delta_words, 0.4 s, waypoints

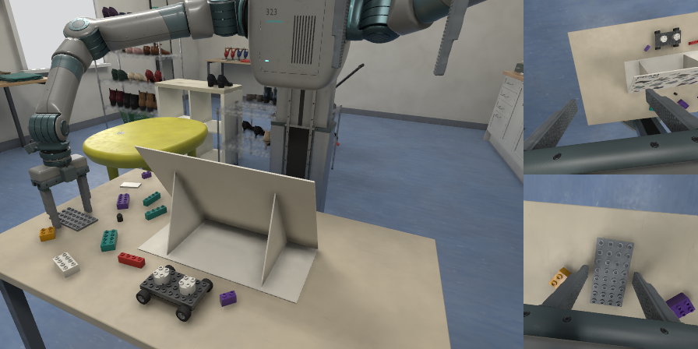R -528 494 750, 0 100 0, 46 0 89, 82. L 180 33 467, 0 100 0, -92 0 39, 128. Base. Camera 1249, 1 42 91, 100 -3 0

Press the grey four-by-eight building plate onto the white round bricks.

R right 0 close 36 L right 0 tipaway 0 B500500500
